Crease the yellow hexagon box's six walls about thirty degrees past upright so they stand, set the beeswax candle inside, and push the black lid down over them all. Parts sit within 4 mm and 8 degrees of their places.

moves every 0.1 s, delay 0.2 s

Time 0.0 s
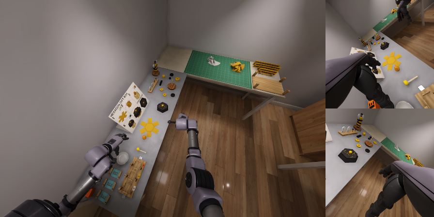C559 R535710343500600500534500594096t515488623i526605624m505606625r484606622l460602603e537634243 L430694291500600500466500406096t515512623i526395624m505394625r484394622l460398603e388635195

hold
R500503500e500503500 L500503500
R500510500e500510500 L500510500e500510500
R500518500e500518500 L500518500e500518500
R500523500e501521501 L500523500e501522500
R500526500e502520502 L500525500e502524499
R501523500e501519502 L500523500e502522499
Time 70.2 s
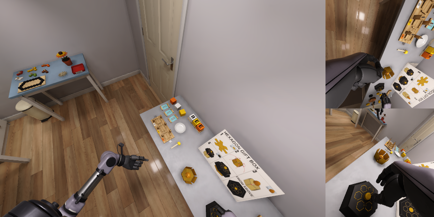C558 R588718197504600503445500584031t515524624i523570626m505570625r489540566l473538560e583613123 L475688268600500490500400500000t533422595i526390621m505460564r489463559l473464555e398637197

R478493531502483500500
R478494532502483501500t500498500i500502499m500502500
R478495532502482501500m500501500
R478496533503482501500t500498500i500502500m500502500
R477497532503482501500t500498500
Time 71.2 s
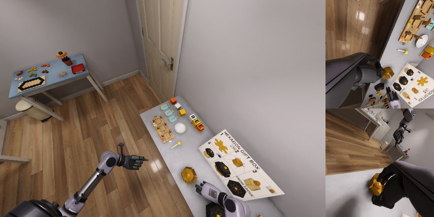C558 R564714231498599514405493531040t515519624i523574625m505575625r489540566l473538560e557645152 L475688267600500490500400500000t533422595i526390621m505460564r489463559l473464555e398637197

R479507530502484500500i500501500m500501500
R482514525502486501500i500501500
R488520518502490501500
R493525509501494500500
R498529503
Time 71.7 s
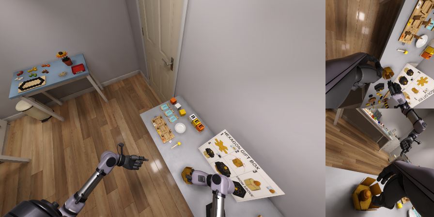C558 R553719246492598517400491502043t515518624i523576625m505576625r489540566l473538560e545652174 L475688268600500490500400500000t533422595i526390621m505460564r489463559l473464555e398637197

R500530500
R501529499
R500524500
R500520499
R500516500
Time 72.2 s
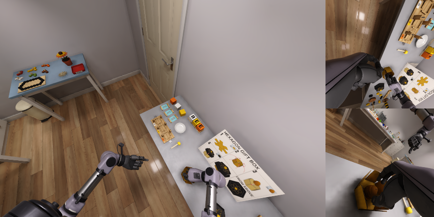C558 R552734248491598517400491499043t515518624i523576625m505576625r489540566l473538560e546652182 L475688268600500490500400500000t533422595i526390621m505460564r489463559l473464555e398637197

R500512500
R500506500
R500502500
hold
Rt500502500i500498500m500498500
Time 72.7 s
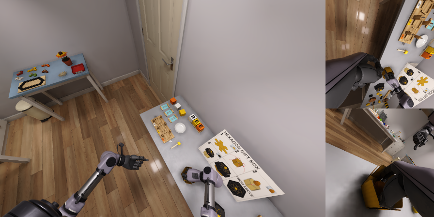C558 R552740248491598517400491499043t515518624i523576625m505576625r489540566l473538560e547652185 L475688267600500490500400500000t533422595i526390621m505460564r489463559l473464555e398637197

Rt500505500i500495500m500495500
hold
Rt500504500i500495500m500495500
Rt501499500i500499500m500495500
Rt501501500i500498500m500499500
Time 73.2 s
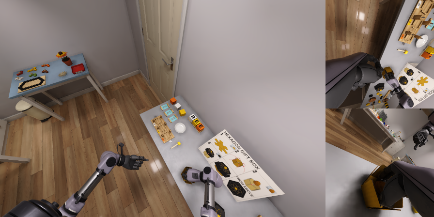C558 R552740248491598517400491499036t514521624i523572626m505572625r489540566l473538560e547652185 L475688267600500490500400500000t533422595i526390621m505460564r489463559l473464555e398637197

Rt501507499i500497499m500499499r500500499l500500499
Rt500512498i500495499m500498499r500500497l500500497
Rt500509498i500496499
Rt500509498i500495499m500496499r500500497
Rr500500497l500500498
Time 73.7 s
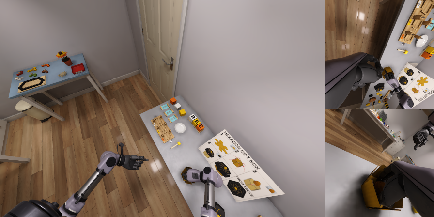C558 R552740248491598517400491499034t514522624i523572625m505571625r489540563l473538557e547652185 L475688267600500490500400500000t533422595i526390621m505460564r489463559l473464555e398637197

Rl500500498
Rt501509499r500500497l500500498
Rr500500497l500500498
R500498500i500494499m500495499l500501498
R500496500t501510498r500501497l500501498
R500497502l500501498
R500499503l500501498
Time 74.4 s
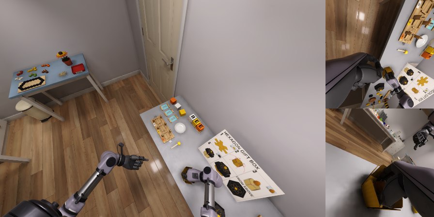C558 R552740248491598517400491499034t514522624i523571625m505571625r488540558l473538553e547652184 L475688267600500490500400500000t533422595i526390621m505460564r489463559l473464555e398637197

R499501503t502511498r500501499
R500503501
R500503500m500495498r500502499l500501499
Rt501509498i500496499m500496498r500501500
R500501500t500503500i500498500m500499500r500499500
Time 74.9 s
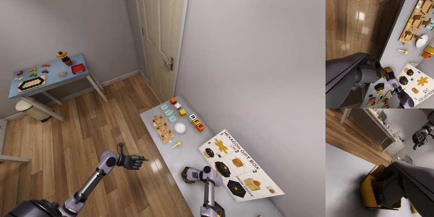C558 R552740249491598517400491499034t515522624i523571625m505571625r488542556l472539551e547652185 L475688268600500490500400500000t533422595i526390621m505460564r489463559l473464555e398637197

Rt499500500i500501500m500501500l500499501
Rt500499500
Rt500499500i500501500m500501500
Rt500499500i500501500m500501500
Rt500497500i500503500m500503500
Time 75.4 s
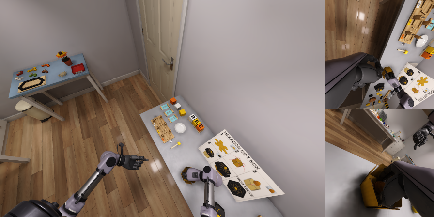C558 R552741249491598517400491499037t515520625i523573626m505572625r488541556l472539552e547652186 L475688268600500490500400500000t533422595i526390621m505460564r489463559l473464555e398637197

Rt500497500m500503500
Rt500498500m500503500r500500502l500500501
Rr500499505l500499504
Rr500499505l500499505
Rr500499506l500499505
hold
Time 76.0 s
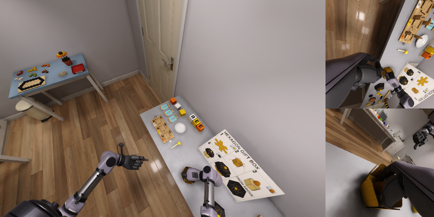C558 R552741249491598517400491499043t514518625i523576626m505576625r489540560l473538555e547652186 L475688267600500490500400500000t533422595i526390621m505460564r489463559l473464555e398637197

hold
R500486499
R500471499
R500459499r500500501
R501454498t501502500i500498500m500498500r500500502l500500502
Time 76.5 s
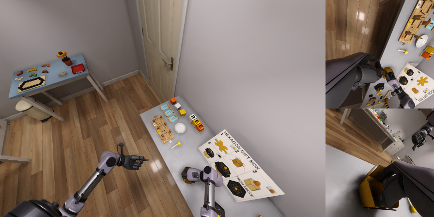C558 R552735248492598517400492499043t514517625i523576626m505576625r489540564l473538558e546652182 L475688267600500490500400500000t533422595i526390621m505460564r489463559l473464555e398637197

R509460487499500500500t501506500i499495500m500495500
R519472473498500499500m500495500
R527485462497500499500t500505500i500495500m500495500
R530494457497500499500t500503499m500498499l500500499
R532498454497500498500t500507498i500496499m500496499r500500498l500500498
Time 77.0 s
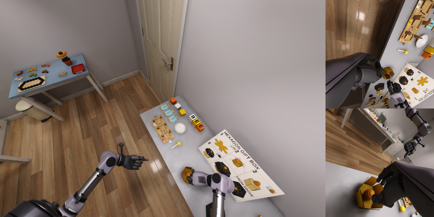C558 R558717238493599515400493499033t515523625i523571626m505571625r489540566l473538560e551650167 L475688267600500490500400500000t533422595i526390621m505460564r489463559l473464555e398637197

R532499454497500498500t499500500i500499500m500499500r500500501l500499500
R532500455497500498500t500503500i500498500m500498500r500500499l500499500
R532501456t500498501i500501500m500501501r500500501l500500501
R531502456498500498500i500501500
R531502456497500498500
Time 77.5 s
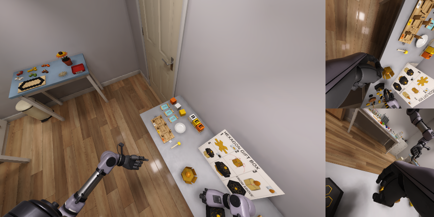C558 R576717214497599510400497500026t515527624i522567625m505568625r489540565l473537559e572638145 L475688268600500490500400500000t533422595i526390621m505460564r489463559l473464555e398637197

R527503461497499498500
R524505466t500499500
R518508474498500499500
R513508481
R507506490
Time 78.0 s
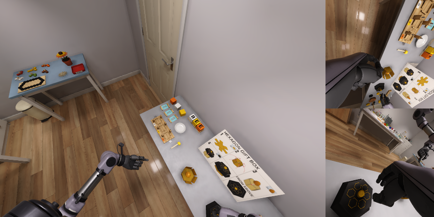C558 R589719194499600506400500499029t515525624i522569625m505569626r489540566l473538560e586624136 L476688267600500490500400500000t533422595i526390621m505460564r489463559l473464555e398637197

hold
hold
hold
R500510501
R500520501
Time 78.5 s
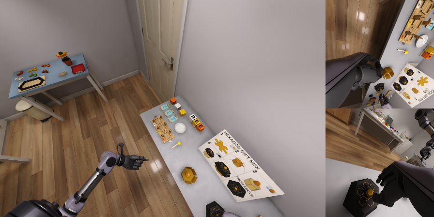C558 R591721192500600505400500499029t515525624i522569625m505569626r489540566l473538560e587624136 L475688267600500490500400500000t533422595i526390621m505460564r489463559l473464555e398637197

R499524501
R500521500
R501517500
R500513500
R500507500
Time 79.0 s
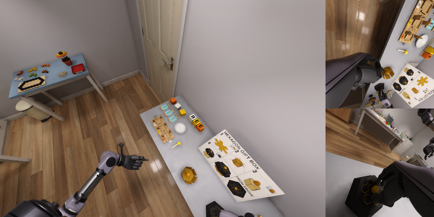C558 R591731192499600505400499499029t515525624i522569625m505569626r489540566l473538560e580632142 L475688267600500490500400500000t533422595i526390621m505460564r489463559l473464555e398637197

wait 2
Rt500502500i500498500m500498500
Rt500505500i500495500m500495500
Rm500494500
Rt500504500i500495500m500494500
Rt500504500i500495500m500494500
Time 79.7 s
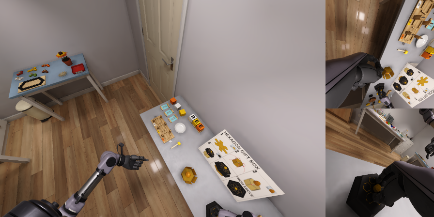C558 R591733192500600505400500499023t515528624i522566625m505566626r489540566l473538560e579634144 L475688267600500490500400500000t533422595i526390621m505460564r489463559l473464555e398637197

Rt500504500i500495500m500494500
Rt500501500i500499500m500494500
Rt500499500m500494500
Rt500506499i500496499m500498499
Rt501515496i499492498m500496497r500500498l500500498
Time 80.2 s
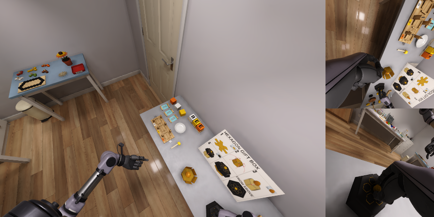C558 R591733192500600505400500499015t515530625i522562626m505558626r489540566l473538560e579634143 L475688268600500490500400500000t533422595i526390621m505460564r489463559l473464555e398637197

Rr500500497
Rt502515495i499492497m500494496l500500497
Rt502515495i499491497r500500497
Rr500500497l500500498
Rl500500498
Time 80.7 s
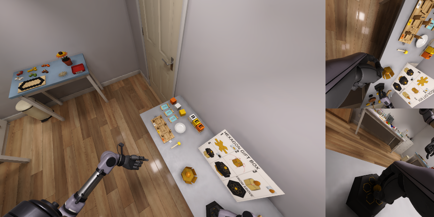C558 R591733192500600505400500499012t515532624i522561625m505557625r489540563l473538557e579634144 L475688267600500490500400500000t533422595i526390621m505460564r489463559l473464555e398637197

R500498500t502515495r500500497l500500498
R500488500
R501476500t502516495m500493497r500501497l500501498
R501463500i499490497l500501498
R498456503500501500500t502517494r500501498l500501498
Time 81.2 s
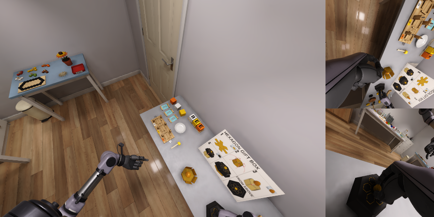C558 R591729192500600505400500499012t515532624i522561626m505557625r489540559l473538554e582630140 L475688268600500490500400500000t533422595i526390621m505460564r489463559l473464555e398637197

R488464515500504500500t503519494i499488496m500492497r500501499l500501498
R478478530500508501500t503521493m500491496r500501499
R470491541500510501500r500502499l500501499
R469497543500511500500
R468500544501512500500t503520493
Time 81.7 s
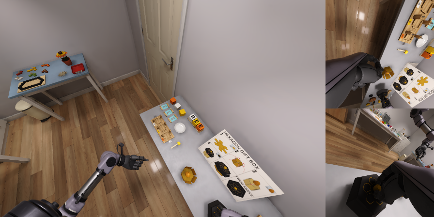C558 R585713201500600505400500507011t515533624i522561626m505557625r488542556l472539551e585625136 L475688268600500490500400500000t533422595i526390621m505460564r489463559l473464555e398637197

R469501544501512500500
R470501544500511500500
R469501543500511500500
R468502544500511500500
R470502541500511500500
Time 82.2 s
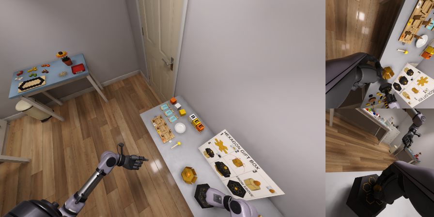C558 R569713224501600505404500528011t515533624i522561626m505557625r488543556l472540551e560643149 L476688267600500490500400500000t533422595i526390621m505460564r489463559l473464555e398637197

R473502538501510500500
R477502532501509500500
R482501526500507500500
R487501518500505500500i499487495
R492501510
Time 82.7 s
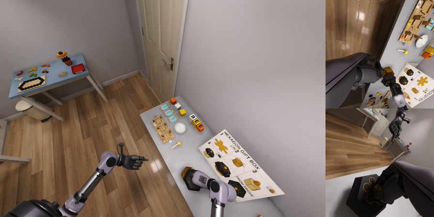C558 R554714244502600505411499545011t515533624i522561626m505557625r488543556l472540551e539650166 L475688268600500490500400500000t533422595i526390621m505460564r489463559l473464555e398637197

R496500504
R500500502500500499500
hold
R500500500
hold
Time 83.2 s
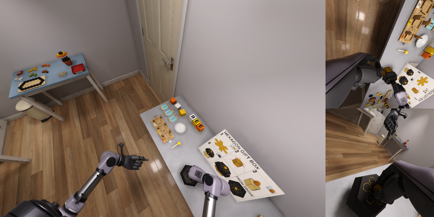C558 R551714248503600504412500548011t515533624i522561625m505557625r488543556l472540551e535650169 L475688267600500490500400500000t533422595i526390621m505460564r489463559l473464555e398637197

hold
R499502500
R499505499
R499507499
R500509500
R500509501
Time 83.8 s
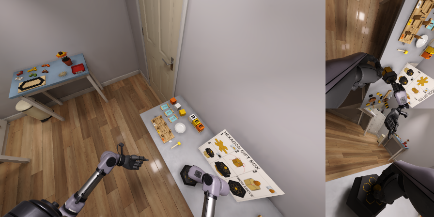C558 R551716248503600505412500548011t515533624i522561625m505557625r488543556l472540551e535650169 L475688268600500490500400500000t533422595i526390621m505460564r489463559l473464555e398637197

R500509500
R501510501
R502510502
R501510503
R500511502
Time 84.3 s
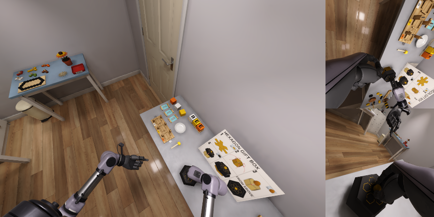C558 R551721248503600505412500548011t515533624i522561625m505557625r488543556l472540551e536651170 L475688267600500490500400500000t533422595i526390621m505460564r489463559l473464555e398637197

R500509501
R500507500
R500506500
R500505500
hold
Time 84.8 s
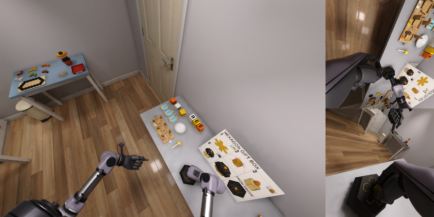C558 R551726249503600504412500548011t515533624i522561625m505557625r488543556l472540551e537651172 L475688267600500490500400500000t533422595i526390621m505460564r489463559l473464555e398637197

Rm500493497
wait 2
R500501500
R500500500t502515495i499490497m500495498
Rt501505499i500497499m500498499
Rt500499500i500501500m500500499
Rm500501500
Ri500501500
Rt500499500m500501500
Rt500497500i500503500m500503500
Rt500493500i501507500m500510500r500499503l500499502
Rt500495500m500510500r500497506l500499504
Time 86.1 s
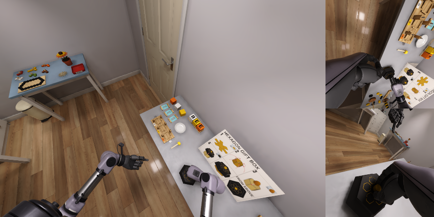C558 R552726249503600505412500548016t515530624i522563626m505559625r488543556l472540551e537651172 L475688267600500490500400500000t533422595i526390621m505460564r489463559l473464555e398637197

Rt500498500i500503500m500506500r500497506l500499504
Rr500498506l500499505
Rr500500505l500499504
R500498500l500499504
R502487499r500500502
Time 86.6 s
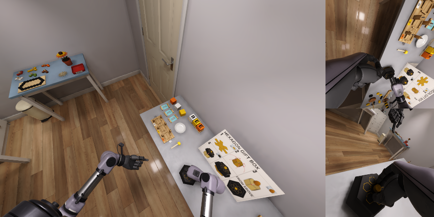C558 R552726249503600505412500548028t515525624i522568625m505568625r489540563l473538557e537651172 L475688267600500490500400500000t533422595i526390621m505460564r489463559l473464555e398637197

R505475497t500499500i500501500m500501500
R513468492
R522467487
R529471483
R532478482
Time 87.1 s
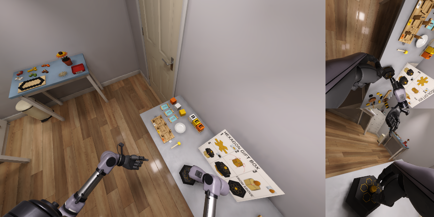C558 R555715247503600505413500548029t515525624i522569625m505569625r489540566l473538559e542650165 L475688268600500490500400500000t533422595i526390621m505460564r489463559l473464555e398637197

R531485482
R527490485
R515496491
hold
hold
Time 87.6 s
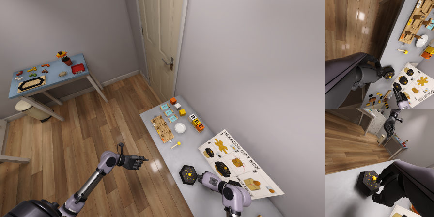C558 R571705238503600504412500548029t515524624i522569625m505569625r489540566l473538559e562645153 L475688267600500490500400500000t533422595i526390621m505460564r489463559l473464555e398637197

R500500500
hold
hold
hold
hold
